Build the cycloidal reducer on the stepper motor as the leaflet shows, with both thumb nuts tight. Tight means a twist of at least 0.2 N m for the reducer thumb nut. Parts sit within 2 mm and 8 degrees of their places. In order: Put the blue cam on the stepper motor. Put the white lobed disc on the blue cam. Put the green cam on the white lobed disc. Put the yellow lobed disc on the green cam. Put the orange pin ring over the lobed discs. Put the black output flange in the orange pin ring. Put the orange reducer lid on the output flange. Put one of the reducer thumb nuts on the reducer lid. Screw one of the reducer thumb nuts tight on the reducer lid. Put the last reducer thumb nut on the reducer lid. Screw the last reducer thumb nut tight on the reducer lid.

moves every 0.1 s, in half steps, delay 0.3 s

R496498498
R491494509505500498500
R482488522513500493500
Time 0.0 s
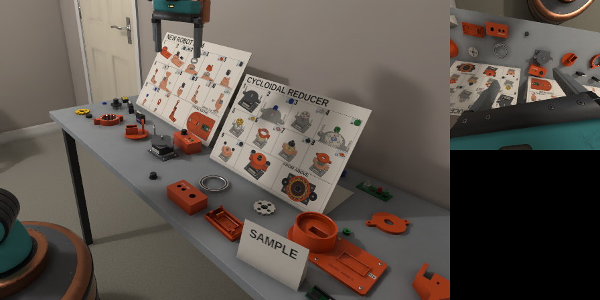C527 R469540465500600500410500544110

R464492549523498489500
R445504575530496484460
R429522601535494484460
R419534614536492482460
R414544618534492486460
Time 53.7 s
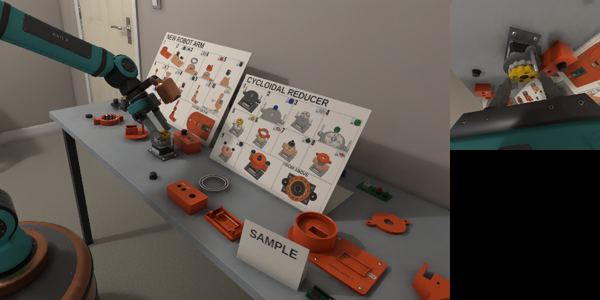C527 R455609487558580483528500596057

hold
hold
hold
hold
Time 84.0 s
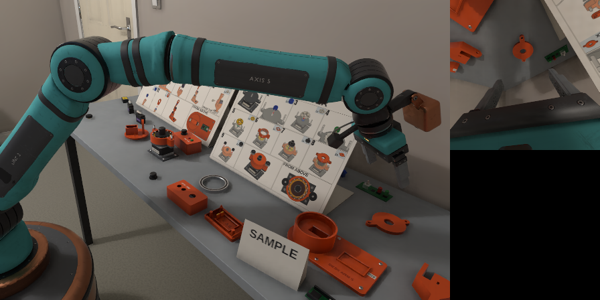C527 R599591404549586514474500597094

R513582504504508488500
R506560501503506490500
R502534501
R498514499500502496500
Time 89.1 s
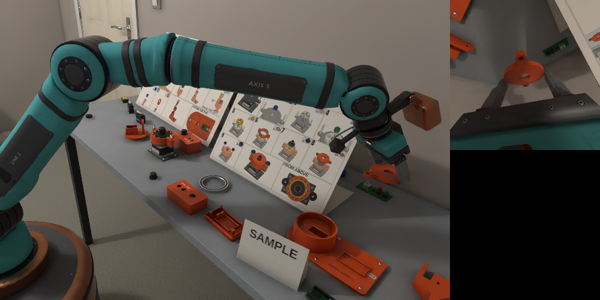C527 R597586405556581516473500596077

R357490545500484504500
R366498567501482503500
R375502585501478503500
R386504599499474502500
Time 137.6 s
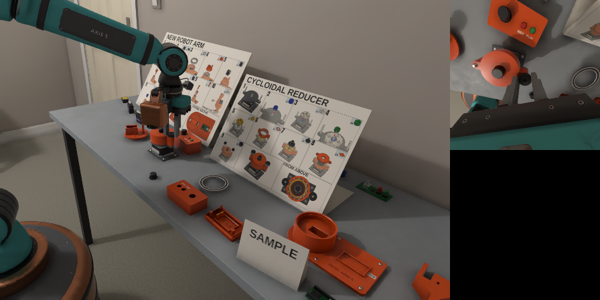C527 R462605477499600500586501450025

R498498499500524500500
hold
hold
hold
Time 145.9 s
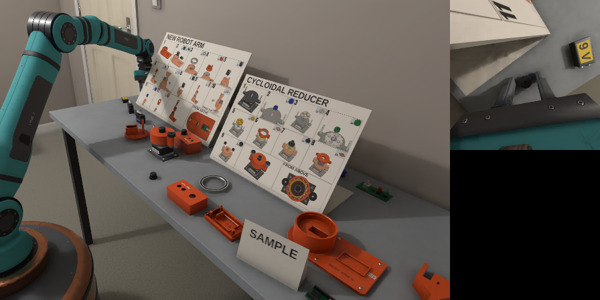C527 R410625630509596474405500469042

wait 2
R499474497498488499500
R496450496497474501500
R484414487502464501500
R470392479507462504500
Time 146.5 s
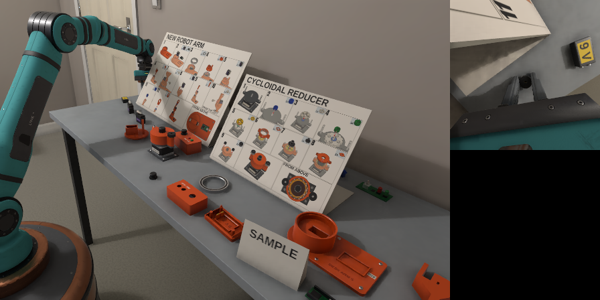C527 R410625630509596474405500469024

R451386460520474510500
R438396440530492515500
R440416414538512521500
R454434395543526521500
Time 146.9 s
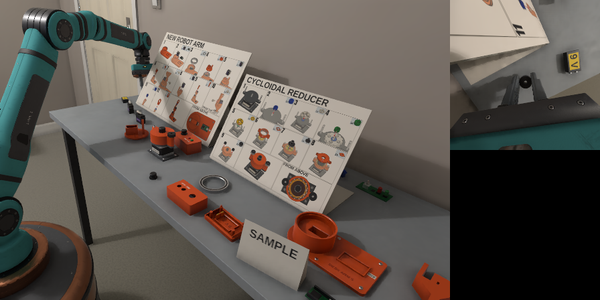C527 R408615629512596476411500454024

R478450377541530521500
R502462371538532517500
R524472367531528513500
R539478368526526511500
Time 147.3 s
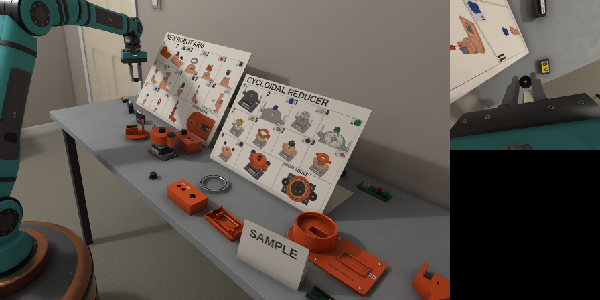C527 R399600618504600494411501455024

R550484368519522507500
R556486369516520504500
R559488368511516501500
R562488368509516500500
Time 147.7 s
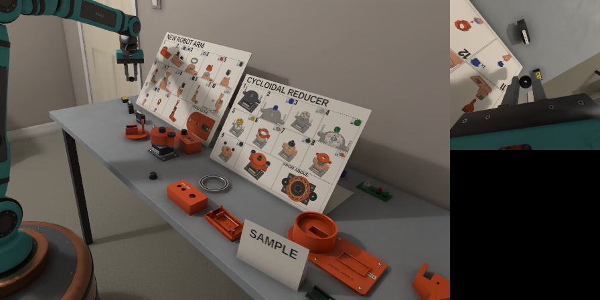C527 R401596597496599513405500470024

R563490368504516500500
R566492368502516501500
R566496368498514499500
R566496368494514499500
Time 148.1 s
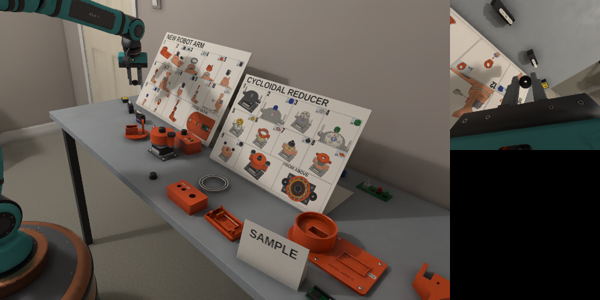C527 R410594576495597522402500480024

R564496367490514497500
R563498364487514498500
R562500361483514498500
R562502359479514498500
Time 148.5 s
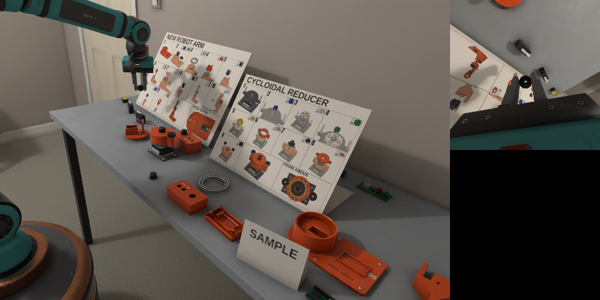C527 R421593556497597523401500488024

R559504359474516498500
R556506356470516498500
R553510354464518500500
R550514355460518500500
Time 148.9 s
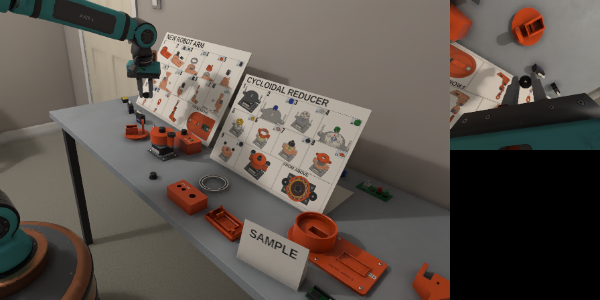C527 R431593534499599516400499496024

R544520368456518503500
R537526386454516502500
R526530417458514504500
R516530445467510504500
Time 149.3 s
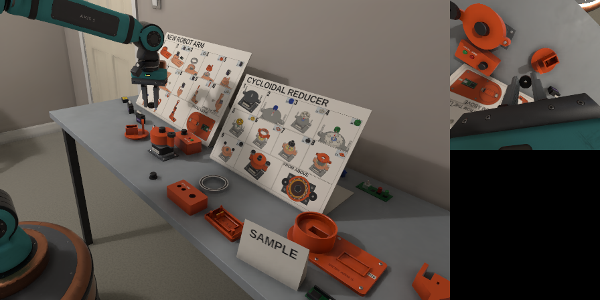C527 R440595511499600499400499506024

R505520471479508503500
hold
hold
R498498499498500499500
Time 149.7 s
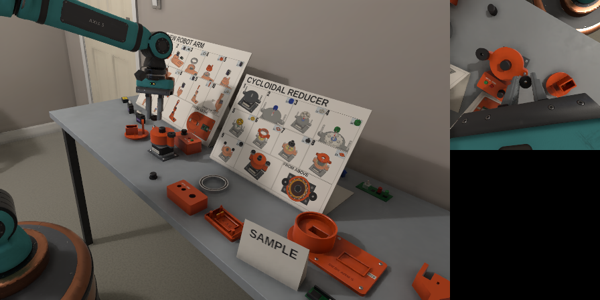C527 R445600496497597478401500514024

R498498499
hold
hold
hold
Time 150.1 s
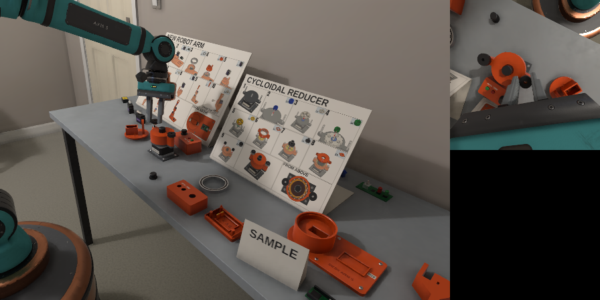C527 R446602494496596473401500516024

hold
R497498501
R496498500
hold
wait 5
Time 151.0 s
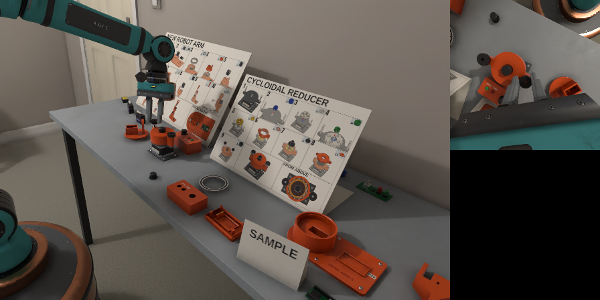C527 R445602494496596473401500516024

hold
R498502499502500501500
R496506498504500500500
R496510498
R496510498
R496508498
R498504499500502500500
R498502499500516500500
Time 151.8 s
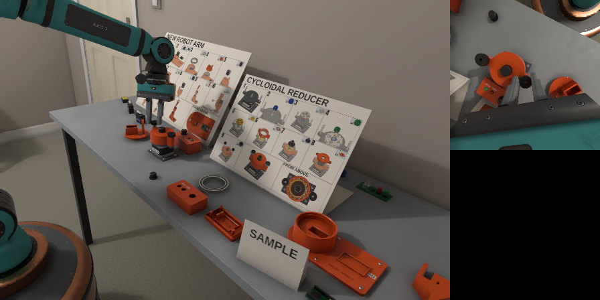C527 R445603494496597474401500516025

R498502499500532500500
R496502498500544500500
R496502500500550500500
R496502500500552500500
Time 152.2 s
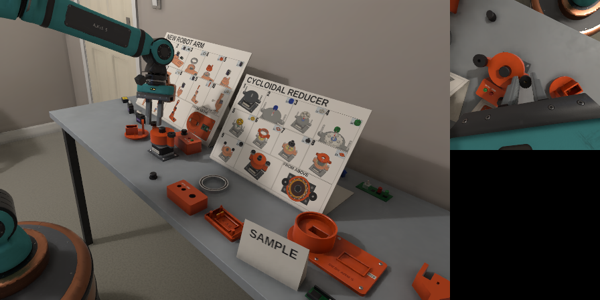C527 R445603494495597475402500520024

R496502500500552500500
R496502500500552500500
R497502501500552500500
R497502501500554500500
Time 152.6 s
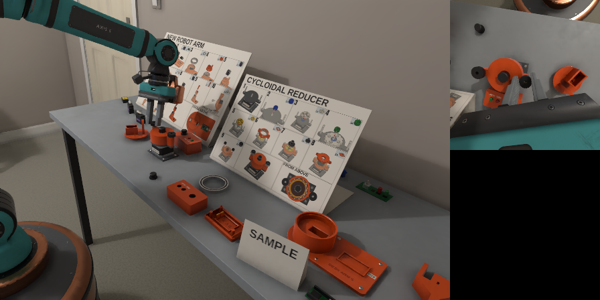C527 R444603494488597477411500545024

R497502501500554500500
R497502501500554500500
R497502501500552500500
R497502501500552500500
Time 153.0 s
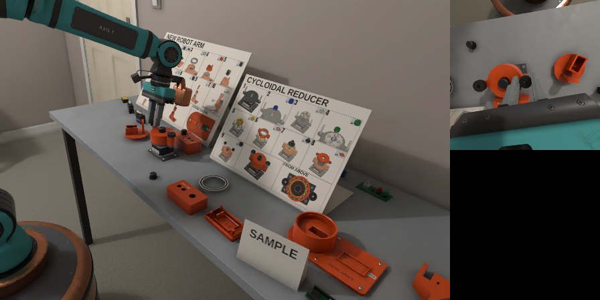C527 R444603495482597481427500569024

R497502501500552500500
R496502503500552500500
R496502503500554500500
R498502504500554500500
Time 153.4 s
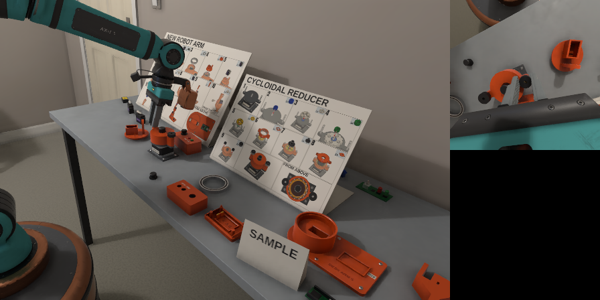C527 R444604495477597487450499587024

R498502504500554500500
R499502502500552500500
R499500502500552500500
R499500502500552500500
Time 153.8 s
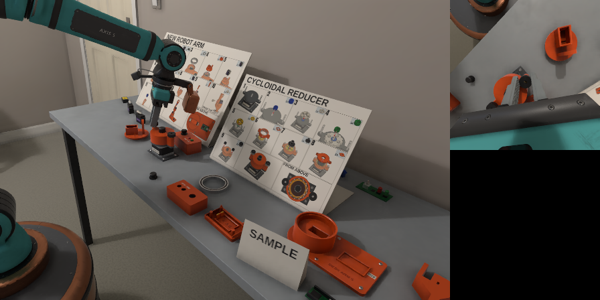C527 R444604495474597495477499597024

R499500502500552500500
R498500504500554500500
R499500502500550500500
R499500502500538500500
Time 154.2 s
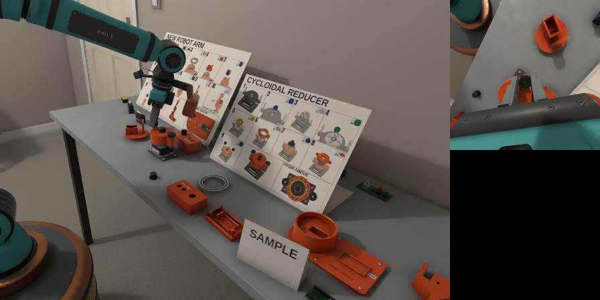C527 R444604496474596502506499600024

R499500502500522500512
hold
R498500499500502500500
R498498499
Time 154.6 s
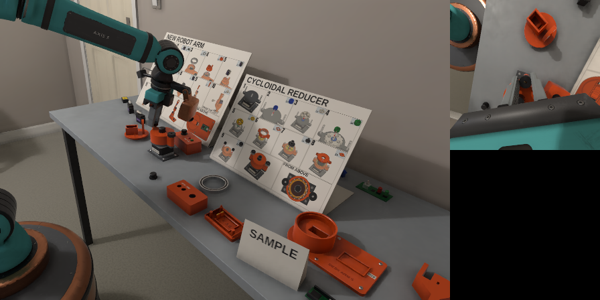C527 R444604496475596509532499595030

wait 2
R501498498496500487500
R504498496489500472500
R504500496485500459500
R504500496486492457500
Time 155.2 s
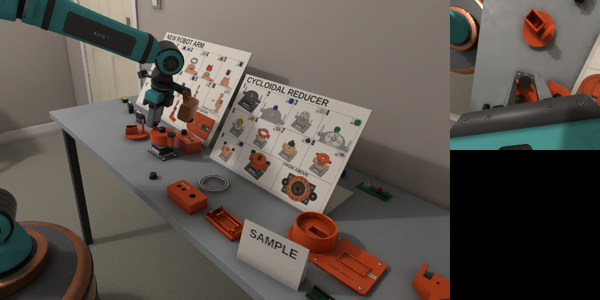C527 R444604496475596509533499594036

R502500496492454467500
R501498498498410481500
R499498497500376491500
R499498497501360498500
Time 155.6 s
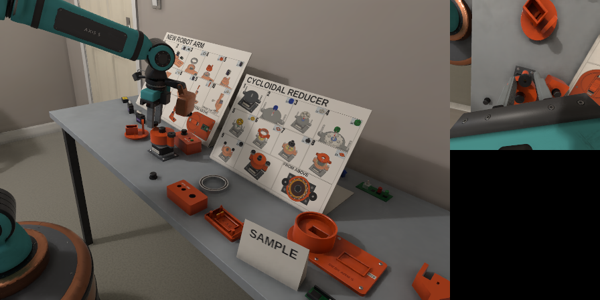C527 R445604496492600503532500595036

R498498499501354498500
R498498499500352500500
R498498499500352500500
R498498499500352500500
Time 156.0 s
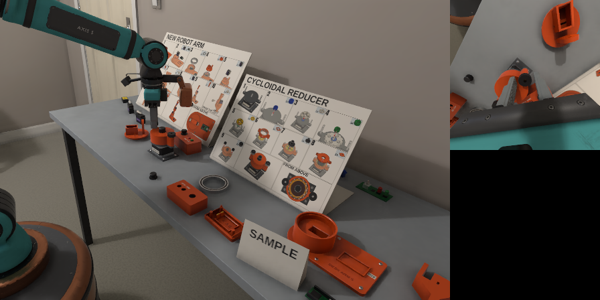C527 R445604496500600500476500597036

R498498499500352500500
R498498499500352500500
R498498499500352500500
R498498499500352500500
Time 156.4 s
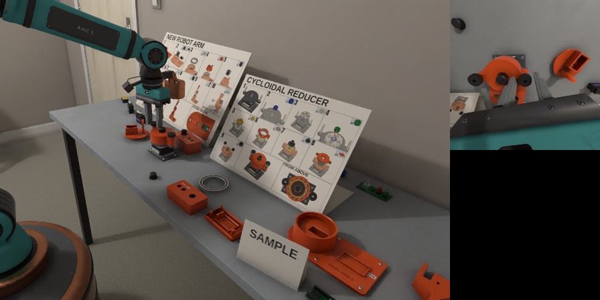C527 R445605496500600500408500539036

R498498499500352500500
R498496499499352502500
R498496499499352502500
R498498499499360502500
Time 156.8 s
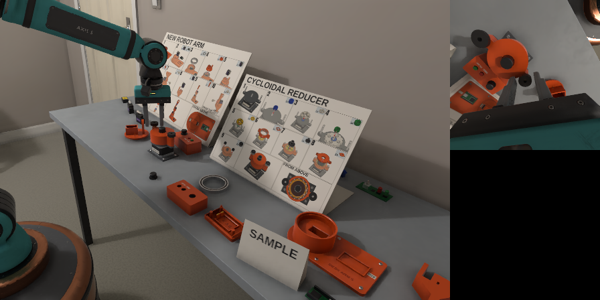C527 R445605496501600500405501468036

R498498499500398500500
R498498499500442500500
hold
R498498499500494500464
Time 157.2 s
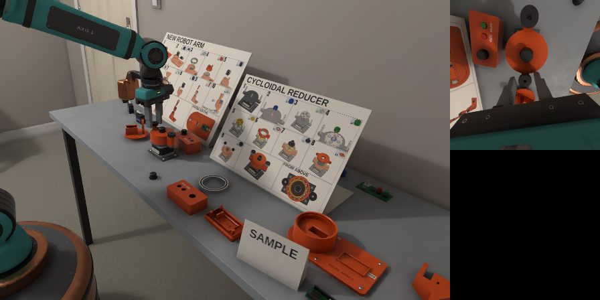C527 R445604496500600500458500409036

hold
hold
hold
R498498499500508500500
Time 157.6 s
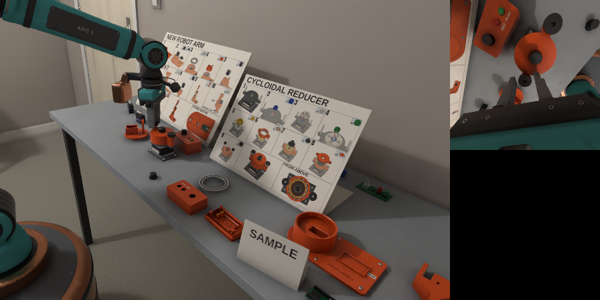C527 R445605496500600500483500402028

R498498499500546500500
R498498499500590500500
R498498499500626500500
R498498499500640500500
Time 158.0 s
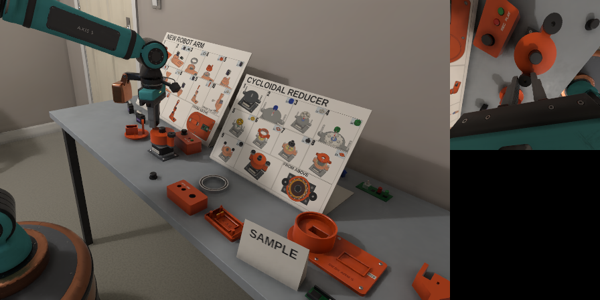C527 R445605496500600500480500402024

R498498499500646500500
R498498499500646500500
R498498499500648500500
R498498499500648500500
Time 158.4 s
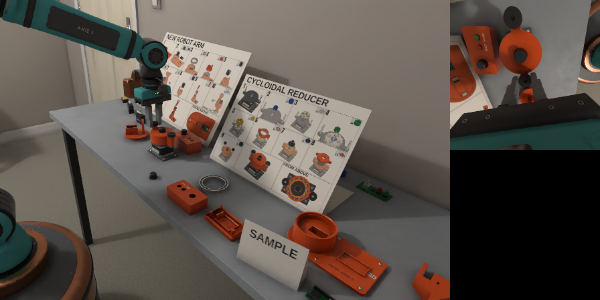C527 R445605496500600500424500435024

R498498499500648500500
R498498499500648500500
R498496499500648500500
R500496500500648500500
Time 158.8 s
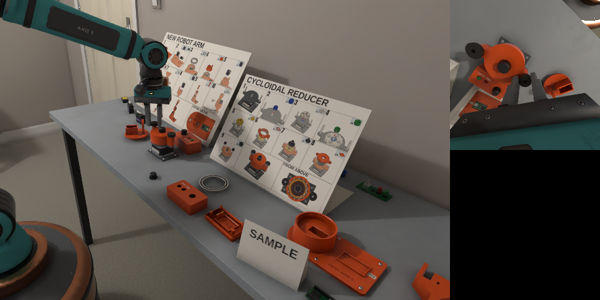C527 R445605496500600500401500511024

R500496500500648500500
R500496500500648500500
R500496500500648500500
R500496500498646499500
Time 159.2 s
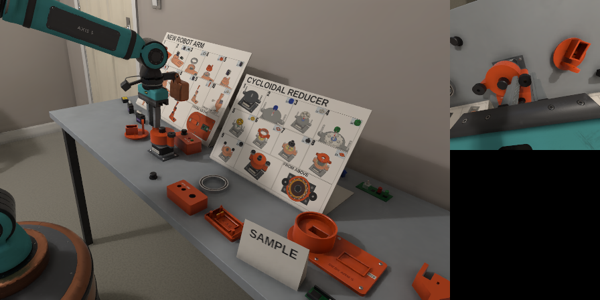C527 R445605496500600500440500580024

R500496500498646499500
R501496498498648499500
R501496498498648499500
R499496497498648499500
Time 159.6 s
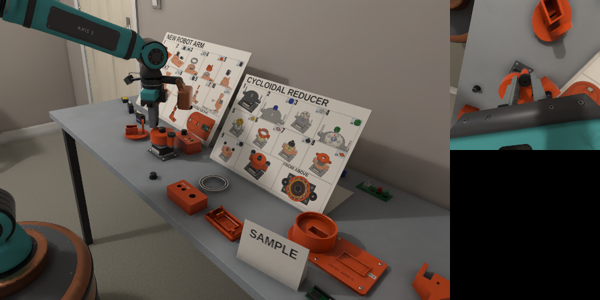C527 R445605496500600500528500596024

R499496497498648499500
R499496497500648500500
R499496497499648502500
R499496497499648502500
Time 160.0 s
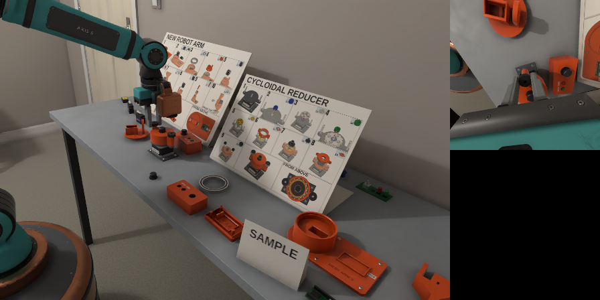C527 R445605496500600500589500545024

R499496497499648502500
R499496497499640502500
R499496497499602502500
R498496499500556500510
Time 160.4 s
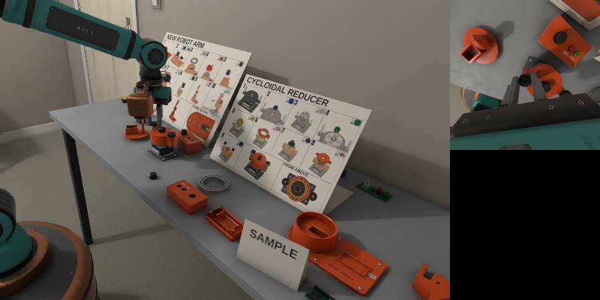C527 R445605496500600500597500475024

R498496499500522500509
hold
R498498499
hold
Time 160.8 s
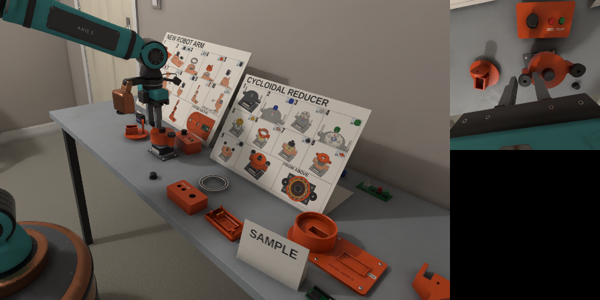C527 R445605496501600500569500428033

hold
R498498499500454500500
R498498499500408500500
R498498499500370500500
R498496499500358500500
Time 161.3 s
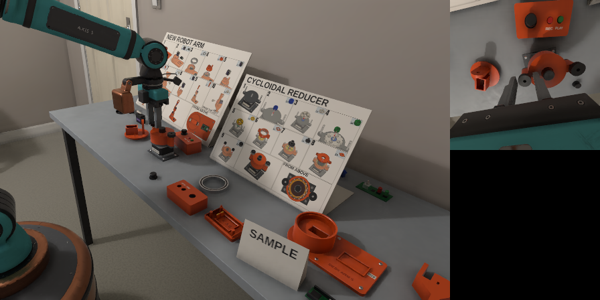C527 R445605496500600500569500427033

R496496498500354500500
R496496498500352500500
R496498498500352500500
R498498499501352498500
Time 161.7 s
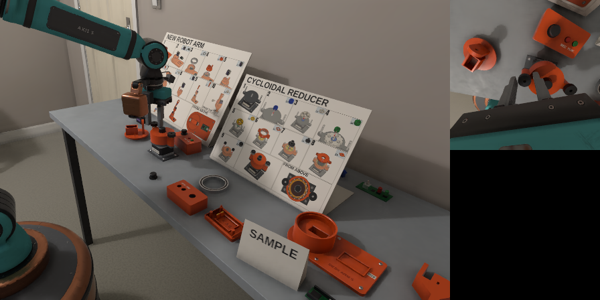C527 R445605496500600500597500477033

R498498499501352498500
R498498499501352498500
R498498499501352498500
R498498499500354500500
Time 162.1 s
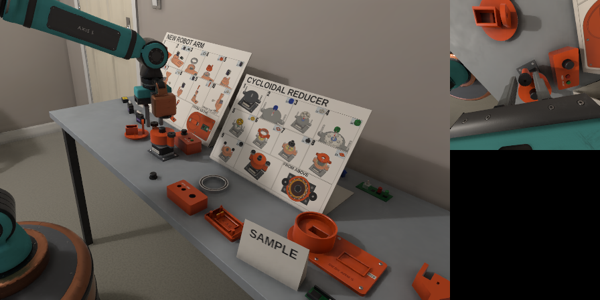C527 R445605496499600500583501555033

R498498499500354500500
R498496499500354500500
R498496499500352500500
R498496499502352501500
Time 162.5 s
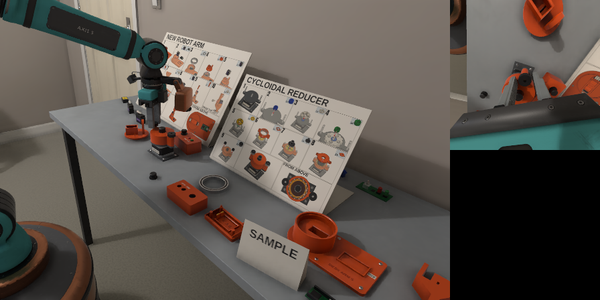C527 R445605496500600500506500600033

R498498499502352501500
R498498499502352501500
R498498499501352498500
R498498499501352498500
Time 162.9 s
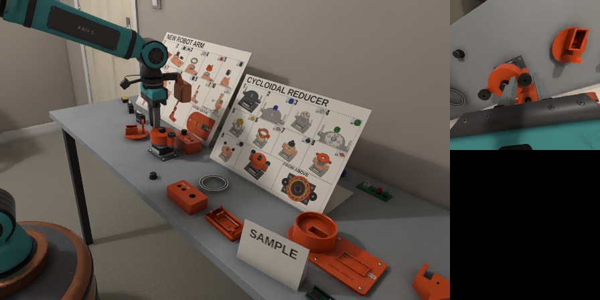C527 R445604496500600499439500579033

R498498499500352500500
R498498499500354500500
R498498499500354500500
R498498499500354500500
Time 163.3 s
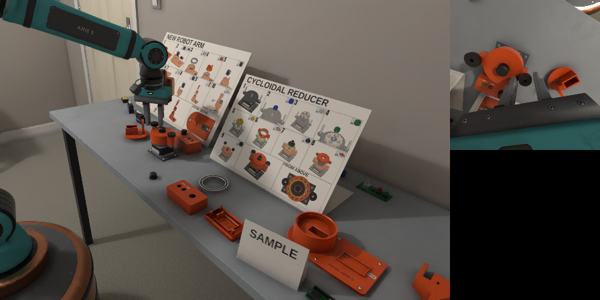C527 R445604496500600500400500509033

R498498499500352500500
R498498499499360502500
R498498499499398502500
R498496499500442500500
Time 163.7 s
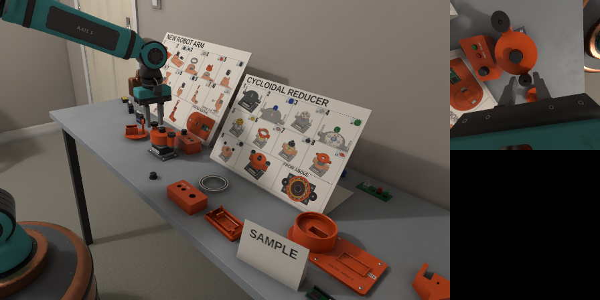C527 R445605496501600500433501426033

hold
R498496499500494500467
hold
R498498499
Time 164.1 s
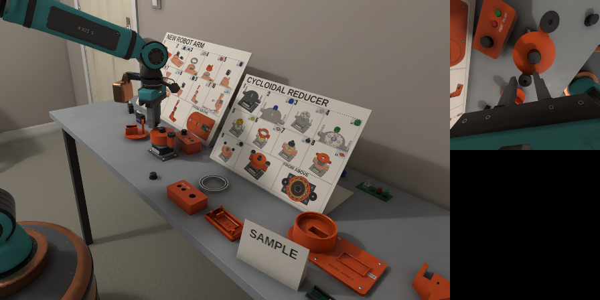C527 R445605496500600500479500402033

hold
R498498499500508500500
R498498499500546500500
R498498499500590500500
